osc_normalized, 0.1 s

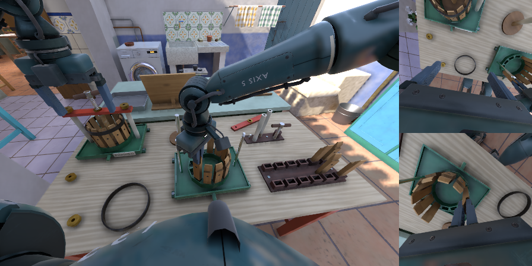R 357 46 172, -2 -1 -100, -86 50 1, 6. L 369 337 319, -2 1 -100, 26 -96 -1, 110. Base. Head 7 43. Camera 112 10 508, 73 9 -68, 12 -99 0

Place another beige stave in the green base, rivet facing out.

[-0.004, -0.003, -0.014, 0.000, 0.000, 0.000, 1.00, 0.000, 0.000, 0.000, 0.000, 0.000, 0.000, -1.00, 0.000, 0.000, 0.000, 0.000, 0.000]
